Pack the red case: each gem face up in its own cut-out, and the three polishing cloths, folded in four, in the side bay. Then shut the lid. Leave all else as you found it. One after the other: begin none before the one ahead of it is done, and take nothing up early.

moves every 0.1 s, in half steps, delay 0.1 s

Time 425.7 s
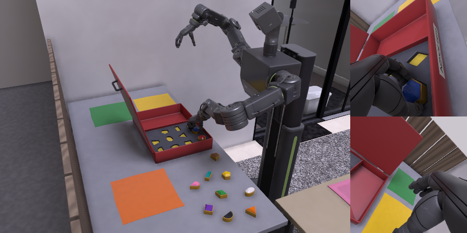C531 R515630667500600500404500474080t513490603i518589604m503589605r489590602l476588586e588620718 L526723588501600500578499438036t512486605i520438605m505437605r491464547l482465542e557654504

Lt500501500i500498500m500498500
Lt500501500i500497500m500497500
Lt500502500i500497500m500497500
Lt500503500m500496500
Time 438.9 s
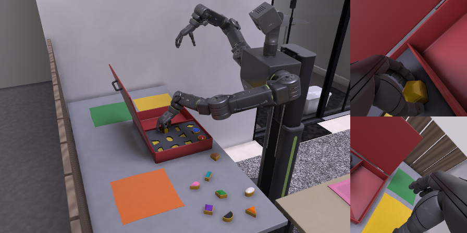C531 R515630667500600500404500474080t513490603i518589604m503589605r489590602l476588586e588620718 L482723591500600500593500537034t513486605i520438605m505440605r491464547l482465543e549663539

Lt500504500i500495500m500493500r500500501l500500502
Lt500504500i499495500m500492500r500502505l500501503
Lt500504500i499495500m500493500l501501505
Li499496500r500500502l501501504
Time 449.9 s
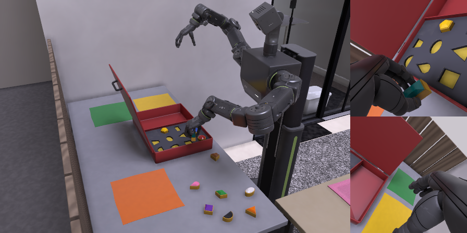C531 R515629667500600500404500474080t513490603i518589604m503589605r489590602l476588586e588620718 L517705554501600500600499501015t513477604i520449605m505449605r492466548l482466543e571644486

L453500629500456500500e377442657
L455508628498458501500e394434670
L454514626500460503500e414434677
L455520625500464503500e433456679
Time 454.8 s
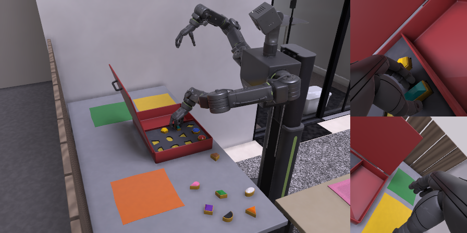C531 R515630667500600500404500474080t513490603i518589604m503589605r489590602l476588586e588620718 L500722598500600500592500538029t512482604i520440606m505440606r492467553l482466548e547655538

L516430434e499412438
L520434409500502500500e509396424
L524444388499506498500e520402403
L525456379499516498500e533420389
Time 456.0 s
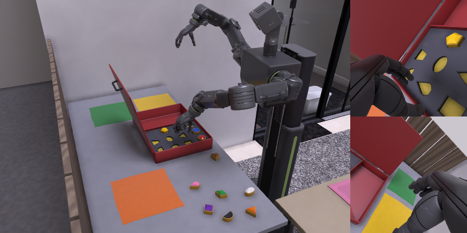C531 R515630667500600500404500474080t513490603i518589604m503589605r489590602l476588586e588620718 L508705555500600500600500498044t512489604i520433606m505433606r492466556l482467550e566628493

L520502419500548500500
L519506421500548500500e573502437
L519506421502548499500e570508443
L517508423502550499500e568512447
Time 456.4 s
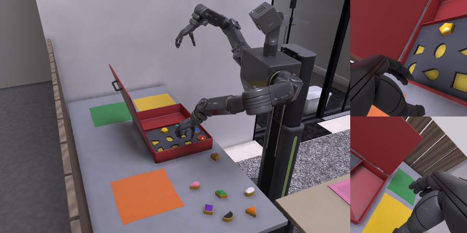C531 R515630667500600500404500474080t513490603i518589604m503589605r489590602l476588586e588620718 L511705543500600499596500472044t512489604i520433606m505432606r492466556l482467550e577628483

L516510421500550500500e561510458
L516512421500550500500e557514463
L515514422498550501500e554528465
L515516419501550502500e552548466
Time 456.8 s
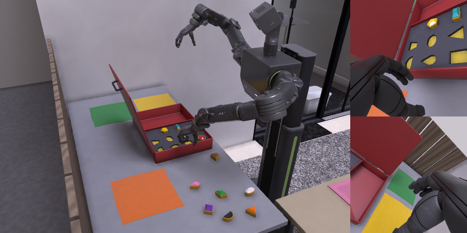C531 R516630667500600500404500474080t513490603i518589604m503589605r489590602l476588586e588620718 L513706531501600500586499448044t512489604i520433606m505432606r492466556l482467550e586630476

L517518418501550502500
L519520414501550502500
L519524411501550502500
L522532405501550502500
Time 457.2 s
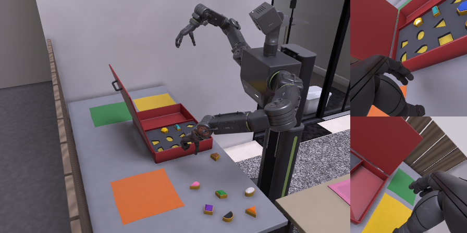C531 R516629667500600500404500474080t513490603i518589604m503589605r489590602l476588586e588620718 L516708518500600499570499428044t512489604i520433606m505432606r492466556l482467550e593639472

L522540399501550502500
L523554396501544502500
L521564400500534500500e501538502
L516570421500522500500
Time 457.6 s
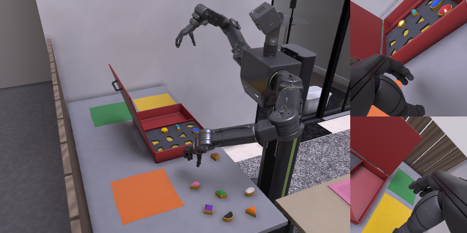C531 R516629667500600500404500474080t513490603i518589604m503589605r489590602l476588586e588620718 L519714503500600500550500413044t512489604i520433606m505432606r492466556l482467550e596646471

L511568444
L507552470
L507532485
hold
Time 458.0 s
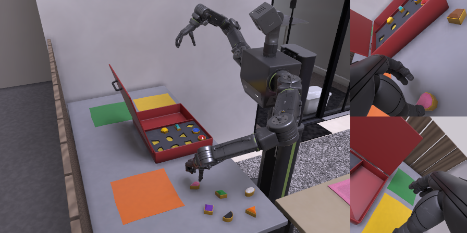C531 R515629666500600500404500474080t513490603i518589604m503589605r489590602l476588586e588620718 L520723494500600501544500410044t512489604i520433606m505432606r492466556l482467550e595650472

hold
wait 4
L501504502
L500506503
hold
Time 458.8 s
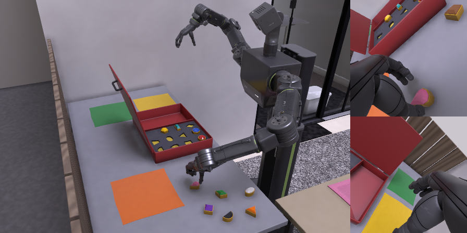C531 R516629667500600500404500474080t513490603i518589604m503589605r489590602l476588586e588620718 L520724494500600500544500410044t512489604i520433606m505432606r492466556l482467550e595650472

hold
hold
hold
L503526500500506500500
L501546502498510501500
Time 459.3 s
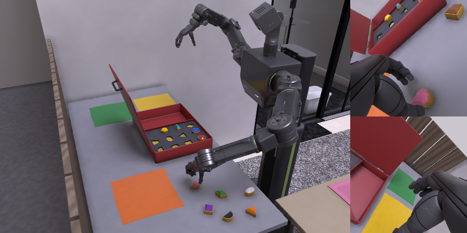C531 R516629667500600500404500474080t513490603i518589604m503589605r489590602l476588586e588620718 L520725494500600500544500410044t512489604i520433606m505432606r492466556l482467550e594651472

L501560502
L501558502
L503542500
L503526500
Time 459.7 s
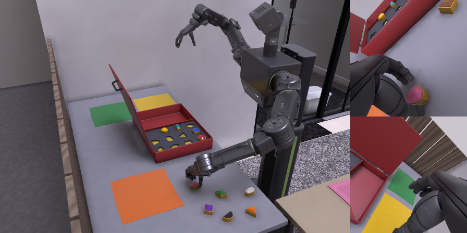C531 R515629666500600500404500474080t513490603i518589604m503589605r489590602l476588586e588620718 L520732495500600500540500408044t512489604i520433606m505432606r492466556l482467550e592655474

hold
L500506500500500500500
hold
Lt500497500i500503500m500503500
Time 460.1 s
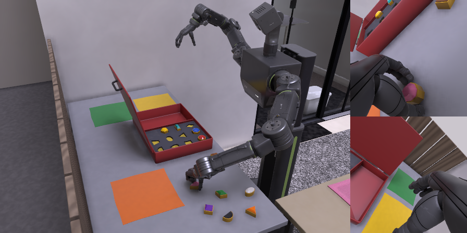C531 R516629667500600500404500474080t513490603i518589604m503589605r489590602l476588586e588620718 L520734494500600499540500408044t512489604i520433606m505432606r492466556l482467550e592656474

Lt500494500i500506500m500506500
hold
Lt500495500i500507500m500506500
Lt500496500i500507500m500506500
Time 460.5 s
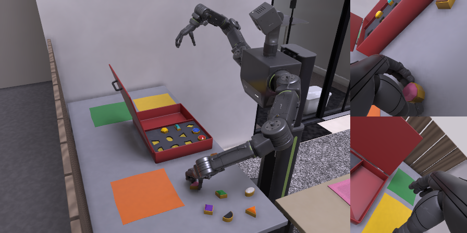C531 R516629667500600500404500474080t513490603i518589604m503589605r489590602l476588586e588620718 L520734494500600500540500408035t512485605i520438606m505437606r492466556l482467550e592656474

Lt500496500i500507500m500506500
Lt500496500i500507500m500506500
Lt501500500i500502499m500506499
L503504500t501494499i499504499m500503499
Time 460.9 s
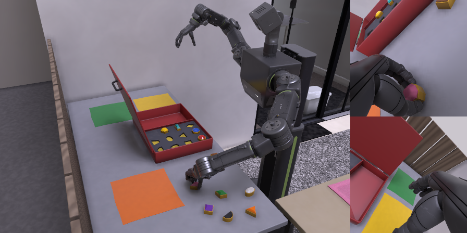C531 R516629667500600500404500474080t513490603i518589604m503589605r489590602l476588586e588620718 L520734495500600500540500408025t512483605i520445606m505444606r492466556l482467550e591656474

Lt501487497i499506498m500503498r500500498l500500498
Lt501481495i499508497m500505497
Lt501483496r500500497
Lt502483496i499510497m499508497l501500498
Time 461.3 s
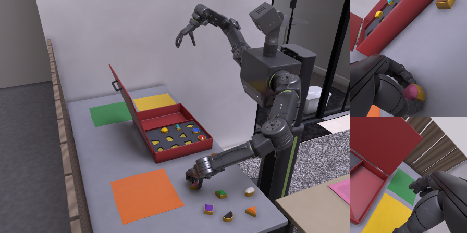C531 R516629666500600500404500474080t513490603i518589604m503589605r489590602l476588586e588620718 L520734495500600500540500408024t512481604i520445605m506444605r492466554l482467548e592656474

Lt502484496r500500498
Lr500500498l501500498
hold
Li498509498m500507498r499500498l500500498
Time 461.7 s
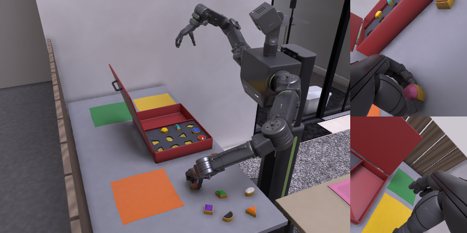C531 R516629667500600500404500474080t513490603i518589604m503589605r489590602l476588586e588620718 L520734495500600500540500408023t512481604i521446605m505445605r492467551l483467546e592656474

L501498502
L501480502r500500498e502482496
L499456506
L496430518
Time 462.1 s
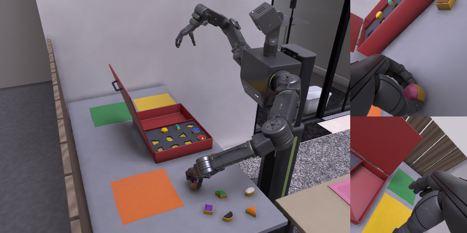C531 R515629666500600500404500474080t513490603i518589604m503589605r489590602l476588586e588620718 L520732495500600500540500408023t512481604i520445606m505445605r492467549l483467544e592654473

L489410533t503484496r500499499l500499499
L482404553
L475406571e490452500
L470416587e478452507
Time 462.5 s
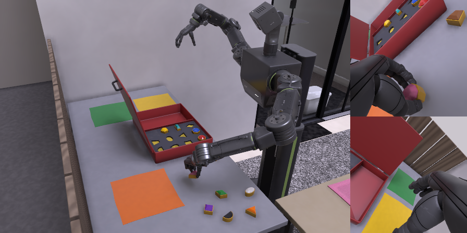C531 R516629666500600500404500474080t513490603i518589604m503589605r489590602l476588586e588620718 L518718501500600499540499408023t513481604i520445606m505445605r492466548l482466543e593648472

L466428599r499499499l500499500
L465442608502498499500
L463454614
L461468618e439476535
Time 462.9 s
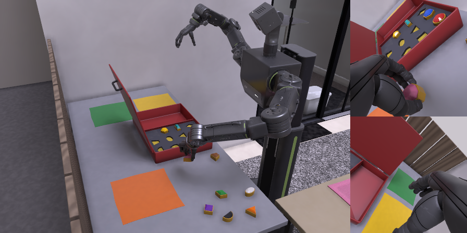C531 R516629667500600500404500474080t513490603i518589604m503589605r489590602l476588586e588620718 L512707517500600499541499409023t513481604i520445606m505445605r491465548l482465543e587642475

L460480621e434478541
L459492622501498502500e427484549
L459504622e424492556
L460516621e423500561
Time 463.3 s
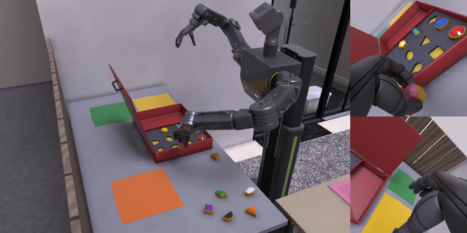C531 R515629667500600500404500474080t513490603i518589604m503589605r489590602l476588586e588620718 L506705533501600499541499409023t513481604i520445606m505445605r491465547l482465543e579639480

L461532618e427508566
L465550608e431520568
L470568594t501483496r500499499l500500499e440530567
L478576568
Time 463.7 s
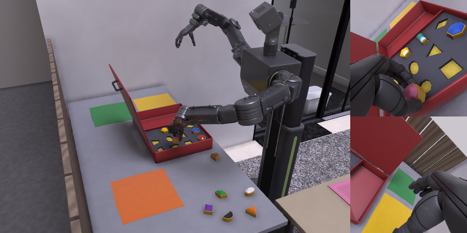C531 R515630667500600500404500474080t513490603i518589604m503589605r489590602l476588586e588620718 L500711552501600500541499409023t513481604i520445606m505445605r491465547l482465543e565641492

L486572542
L494554522
L499532508
hold
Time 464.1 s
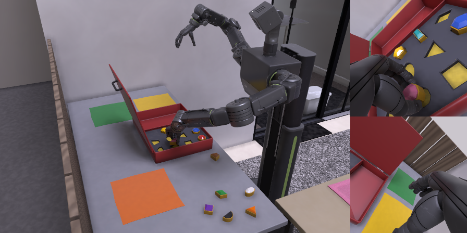C531 R515630667500600500404500474080t513490603i518589604m503589605r489590602l476588586e588619718 L498720558500600500541500409023t512481604i520445606m505445606r491464547l482465542e561647497

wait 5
L502500499
hold
hold
L503502498
L503506498
L503508498
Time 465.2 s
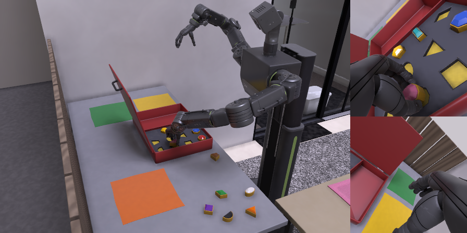C531 R515630667500600500404500474080t513490603i518589604m503589605r489590602l476588586e588619718 L498720558500600500541500409023t512481604i520445606m505445606r491464547l482465542e561647497

L503510498
L502510499
L502510499
L502510499
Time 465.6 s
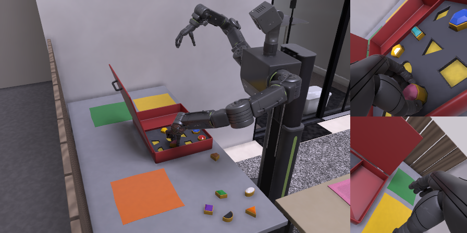C531 R515630667500600500404500474080t513490603i518589604m503589605r489590602l476588586e588619718 L498722557500600500541500409023t512481604i520445606m505445606r491464547l482465542e561648497

L502510499
L502510499
hold
hold
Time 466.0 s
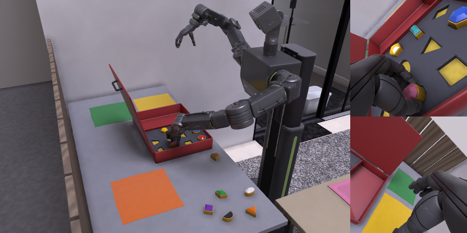C531 R515630667500600500404500474080t513490603i518589604m503589605r489590602l476588586e588619718 L498723557500600500541500409023t512481604i520445606m505445606r491464547l482465542e561649497

hold
hold
L503500500t501492499i499505499m500504499
L501498502t500501500i500501500m500501500
Li500499500m500499500
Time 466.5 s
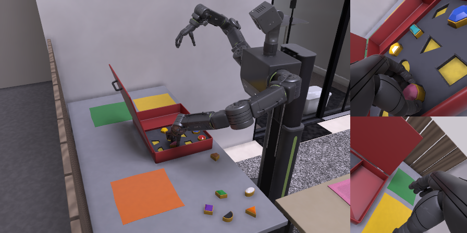C531 R515630667500600500404500474080t513490603i518589604m503589605r489590602l476588586e588619718 L498723558500600500541500409025t512482605i520445606m505445606r491464547l482465542e561649498

L501498502t500501500i500498500m500498500
Lt500501500i500497500m500497500
Lt500502500i500497500m500497500
Lt500503500i500496500m500496500
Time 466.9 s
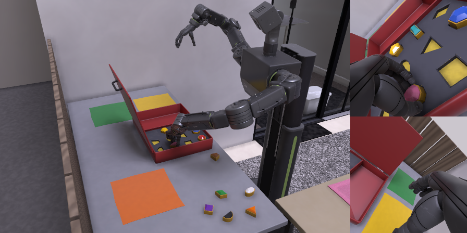C531 R515630667500600500404500474080t513490603i518589604m503589605r489590602l476588586e588619718 L498723558500600500541500409030t512484605i520442606m505441606r491464547l482465542e561649498

Lt500501499i500495499m500496499r500500503l501502502
Lt500499500i500497499m500498499r500501503l500501504
Lr500502506l500501503
L502498499r500500504l500500505
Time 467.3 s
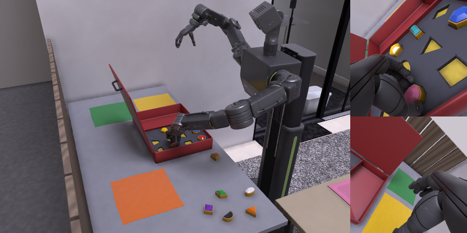C531 R515630667500600500404500474080t513490603i518589604m503589605r489590602l476588586e588619718 L498723558500600500541500409034t512484604i520438605m505438605r492466551l482467546e561649498

L504480495r500500503
L506456488r500500502
L513434468t500499500i500501500r500501502
L521422445500498500500e538450450
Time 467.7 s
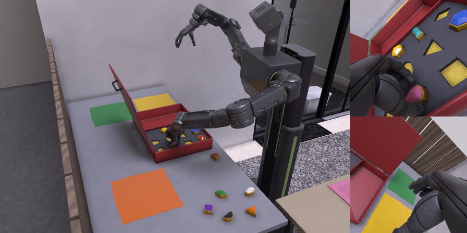C531 R515630667500600500404500474080t513490603i518589604m503589605r489590602l476588586e588619718 L498718556500600500542500409033t512484605i520438605m505438605r492466554l482467549e562646495

L530424419r500500501e553454441
L535434402502496499500l500500501e563462434
L540450389502490499500e573472431
L542462382502482499500t500503500i500497500m500497500e580474433
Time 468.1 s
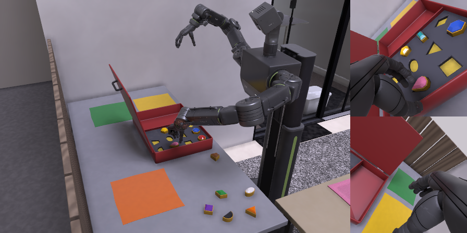C531 R515630667500600500404500474080t513490603i518589604m503589605r489590602l476588586e588620718 L502707543499600500543501410032t512483605i520439605m505438605r492466555l482467550e571640486

L544474378500472500500t500508500i500491500m500492500
L546484377499466498500t500508500m500492500
L545490375499460498500
L545496375500456497500
